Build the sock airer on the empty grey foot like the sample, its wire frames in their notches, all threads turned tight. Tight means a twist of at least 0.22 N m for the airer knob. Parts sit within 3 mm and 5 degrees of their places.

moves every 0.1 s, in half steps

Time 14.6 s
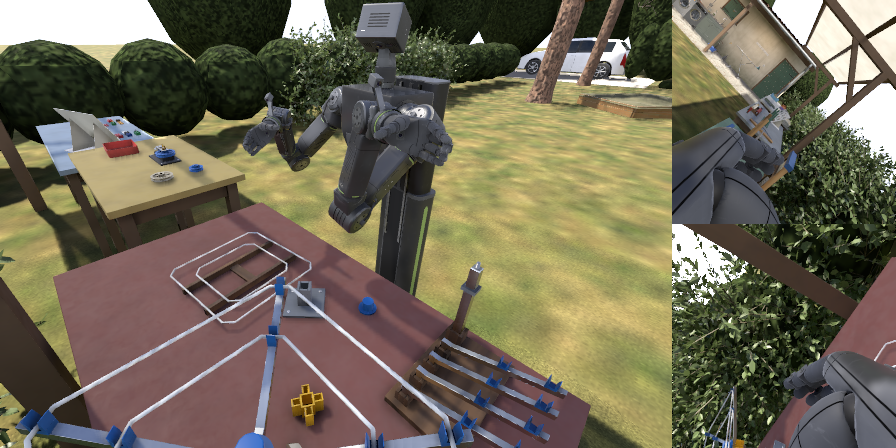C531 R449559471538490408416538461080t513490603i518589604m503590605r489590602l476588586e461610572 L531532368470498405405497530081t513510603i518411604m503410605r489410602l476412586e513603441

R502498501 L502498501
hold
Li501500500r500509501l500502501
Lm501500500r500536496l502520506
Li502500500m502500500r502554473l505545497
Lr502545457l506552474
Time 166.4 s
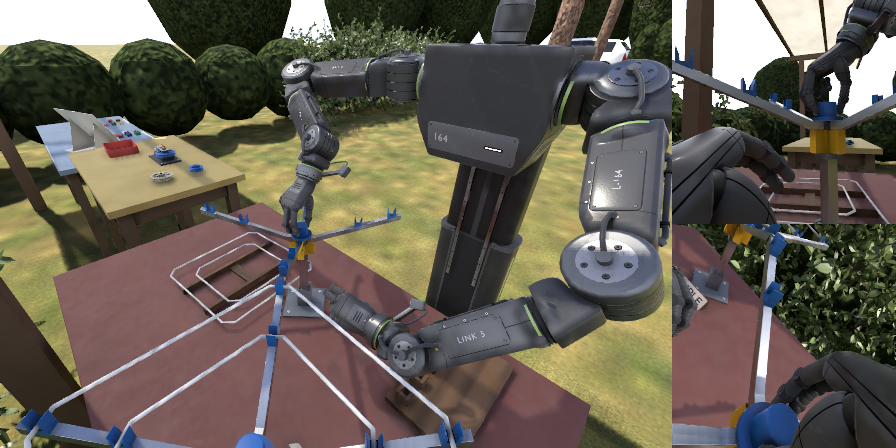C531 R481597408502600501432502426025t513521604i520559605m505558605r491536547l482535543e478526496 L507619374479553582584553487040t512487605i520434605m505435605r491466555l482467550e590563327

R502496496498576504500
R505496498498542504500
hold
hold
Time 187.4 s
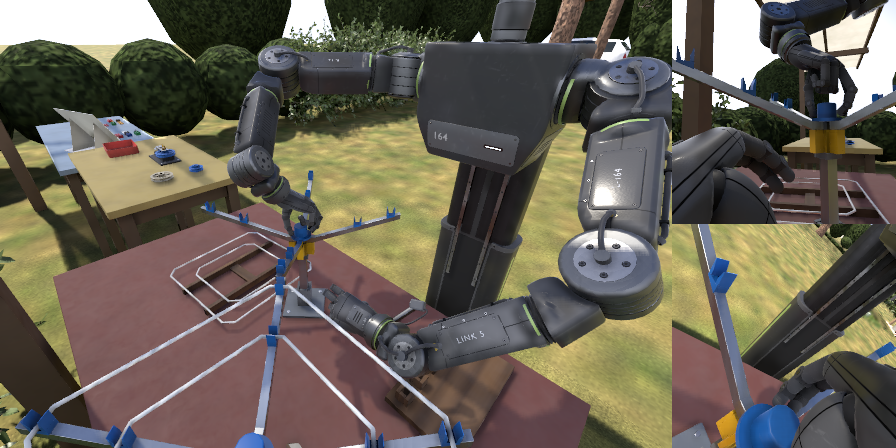C531 R482598408501600499587499549037t513514605i520565606m506565605r492534556l482533550e469517459 L507620374479553582584553487040t512487605i520434605m505435605r491466555l482467550e590563327

R501496503501370503500e524420376
R498496504501376503500e528434395
R500496504501388503500
R500498504501416503500e520472448
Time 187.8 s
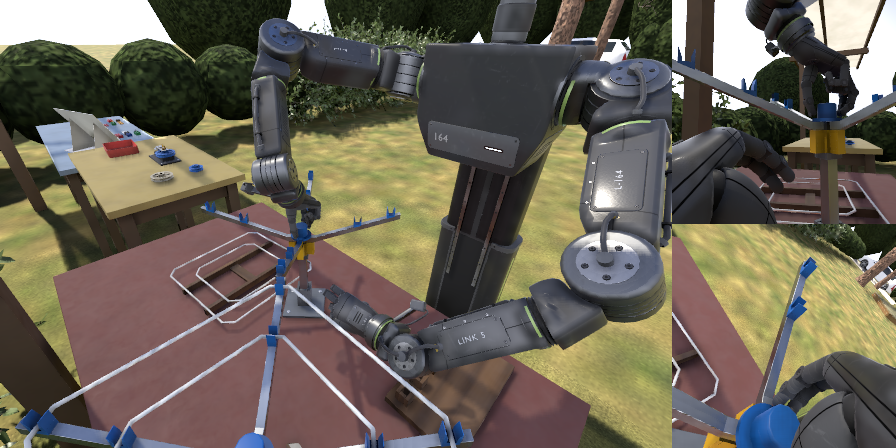C531 R481597408501600500534500594037t513514605i520565606m506565605r492534556l482533550e472506441 L507619373479553582584553488040t512487605i520434605m505435605r491466555l482467550e590563327

R501498503502450501500
hold
hold
hold
Rt500502500i500496500m500498500
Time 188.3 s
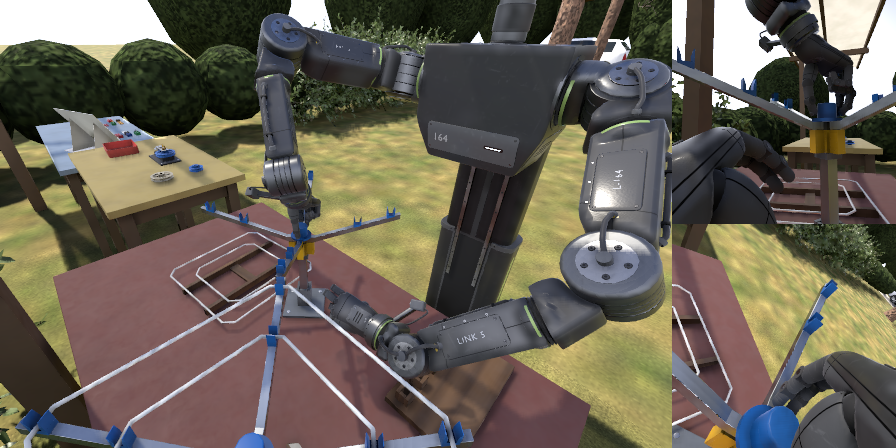C531 R481597408501600501520499598037t513514605i520565606m506565605r492534556l482533550e474504438 L507620374479553582584553487040t512487605i520434605m505435605r491466555l482467550e590563327

Rt500505500i500494500m500495500
Rt500505500i500494500
Rt500505500i500493500m500495500
Rt500505500i500493500m500495500
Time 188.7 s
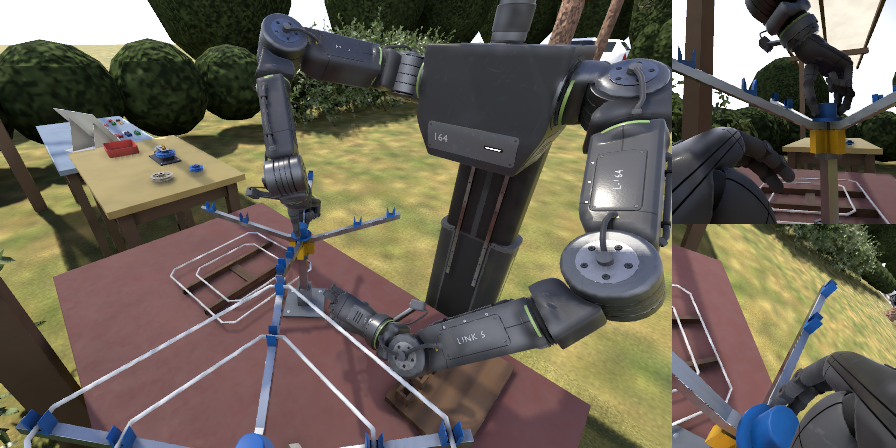C531 R481597408500600501520499598028t513518605i520559606m506560605r492534556l482533550e474504438 L507619374479553582584553487040t512487605i520434605m505435605r491466555l482467550e590563327

Rt500499500i500498499m500495500
Rt500504499i500496499m500499500
R502500501t501512497i499494498m499497498r500500498l501500499
Rt502520495i499491498m499495498l501500498
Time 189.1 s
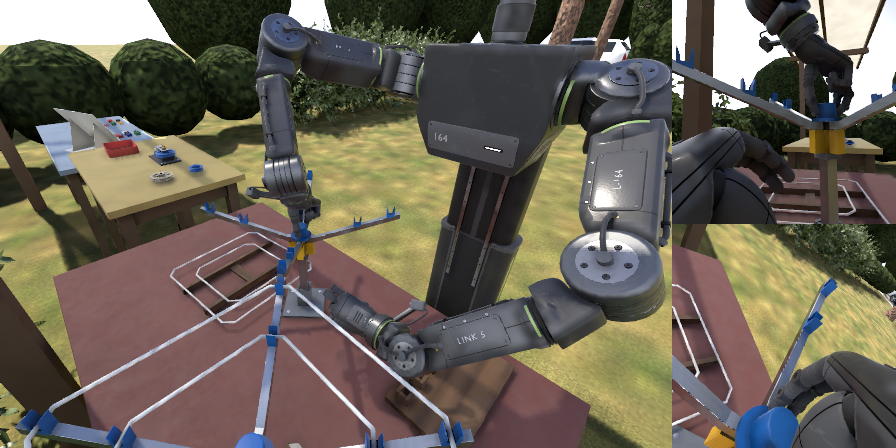C531 R481597408500600500520499598027t512518605i520557606m505558605r492534555l482533550e474504438 L507619374479553582584553487040t512487605i520434605m505435605r491466555l482467550e590563327

Rt502520494i498490497m499493497r500500497
R502498501500502500500t502519495i498489497l501500498
R502498501500524500500m500492497r500500498l500500498
R501498503500550500500i499488497r500500498
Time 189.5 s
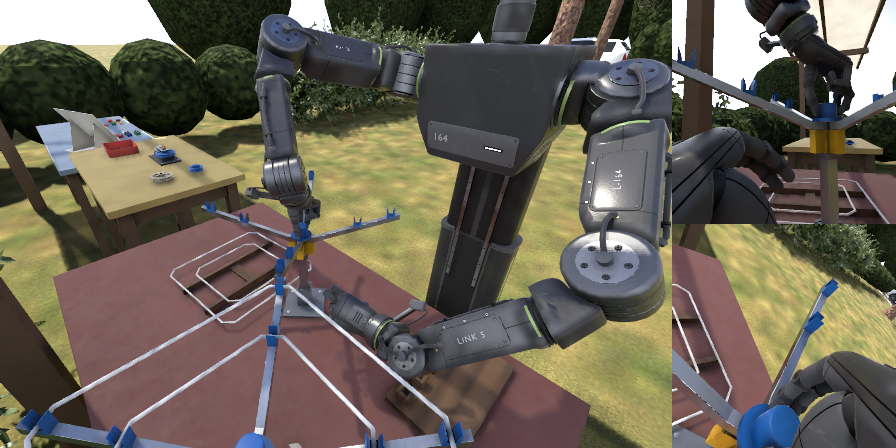C531 R481598408501600500523499597024t512520604i520557606m505558605r492534553l483533547e474504438 L507619374479553582584553488040t512487605i520434605m505435605r491466555l482467550e590563327

R503498503499582502500r500500498l500500498e488512534
R503498503500604500500
R504498502500618500500t506518495i498491497r500500498l500501498
R504498500500622500500t510518495r500500498
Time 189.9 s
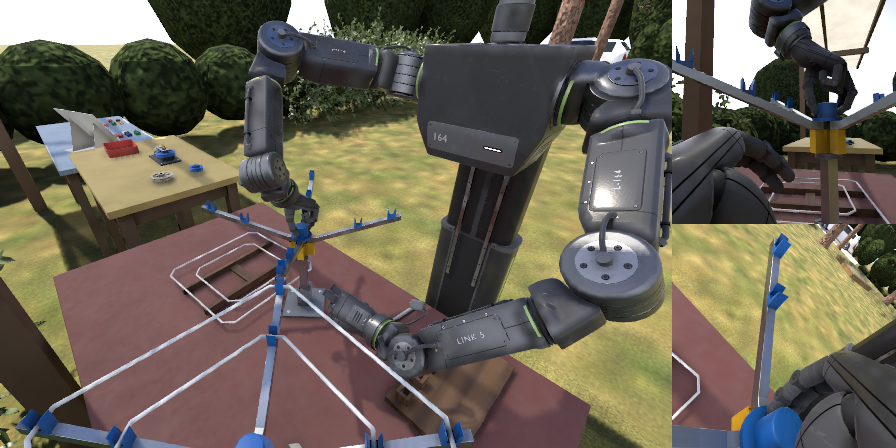C531 R481598408500600500570500571022t505521603i521554605m505558605r492534550l482533545e471507446 L506620374479553582584553487040t512487605i520434605m505435605r491466555l482467550e590563327

R504498500500622500500t513518495r500500498l500501498e482546605
R504498500500624500500t518518496m499490497r500501498e487560625
R503496497500624500500i497495499m499488496e496562630
R505496493500624500500t508516495m499485495l500501499e506554626
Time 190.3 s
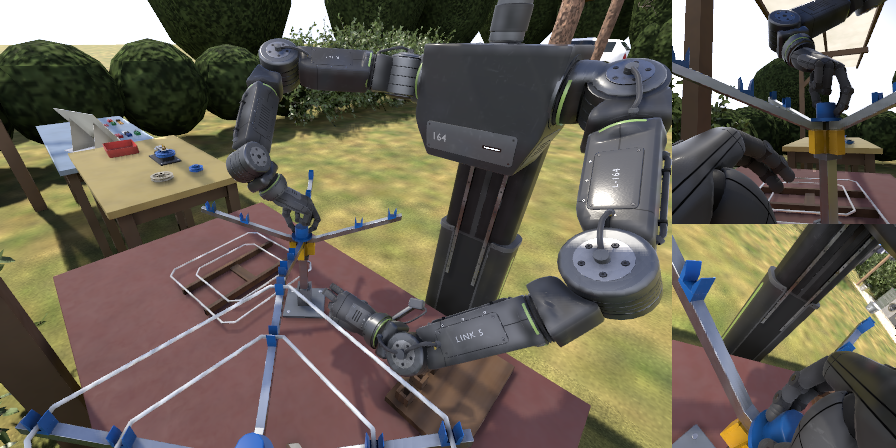C531 R481598410501600501600499507013t517528603i520548603m506560605r492535548l482534543e469515465 L506619374479553582584553487040t512487605i520434605m505435605r491466555l482467550e590563327

R503496488499612502500t499509497i499498500m499483494r499501499e514538608
R500496485497596501500t495506498i499498499m499488497 L502500494500498500500
R497498486497576501500
R495500485497562501500r500501499 L500500496
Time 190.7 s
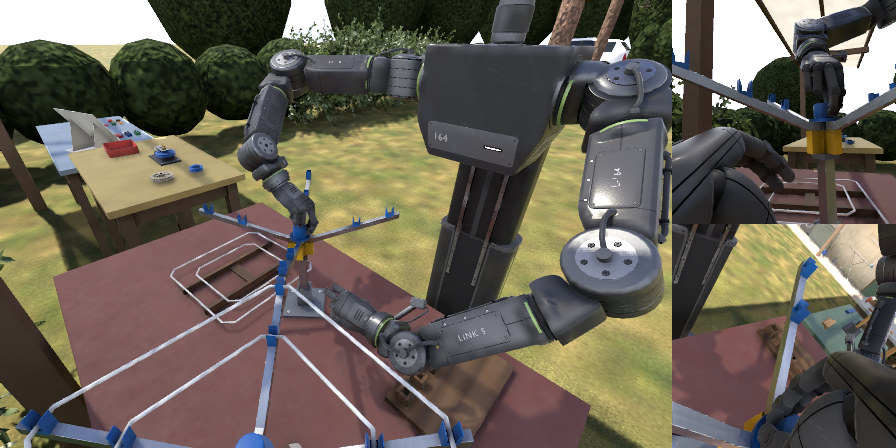C531 R482598410501600501587499450006t519532602i519544603m507557605r491535547l482535543e472520482 L507619374478553582584553488040t512487605i520434605m505435605r491466555l482467550e590563326

R495504487497554501500i500499500
R493506486498550504500
R493508486498548504500
R491510485498548504500
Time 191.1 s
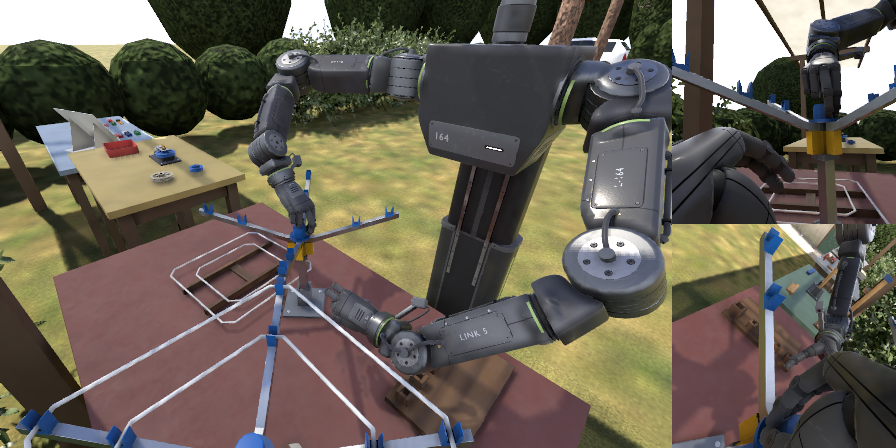C531 R483598410502600501568499427004t517533602i519544603m508556605r491536547l482535543e474520488 L507619374478553582584553488040t512487605i520434605m505435605r491466555l482467550e590563326

R488512486498548504500
R487512490499548502500e512510524 Le499500502
R486512492499548502500e512512524
R485512494499546502500e510510522
